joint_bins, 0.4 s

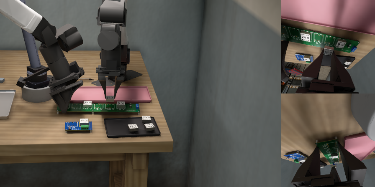R joints 80 2 128 28 103 30, 133 0 15, 29 31 -91, -73 68 0, 54. L joints 50 -5 124 46 92 7, 229 101 54, 20 -18 -96, 67 74 0, 24. Camera 1153 -797 636, -61 68 -41, 73 68 5

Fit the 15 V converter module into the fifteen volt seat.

128 128 128 128 128 128 149 130 121 144 121 126 125 47
